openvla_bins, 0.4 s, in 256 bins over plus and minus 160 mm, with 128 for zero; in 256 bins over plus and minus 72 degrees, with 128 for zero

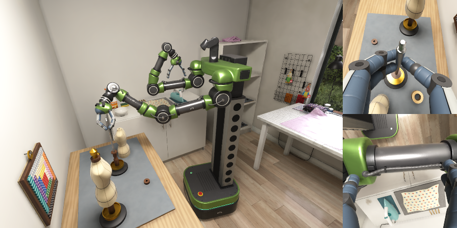R 43 -324 1402, 5 90 43, -98 14 -17, 126, tips 0 -75 146, 12 74 147, -12 74 147. L -350 72 920, 31 91 -29, -92 21 -34, 4, tips 0 11 146, 12 -10 147, -12 -11 147. Base. Camera 1599, -5 -90 -43

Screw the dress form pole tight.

128 128 128 128 128 128 255 128 128 128 128 128 128 128 128 128 129 128 129 129 150 138 0 128 114 120 128 139 123 128 139 122 128 128 128
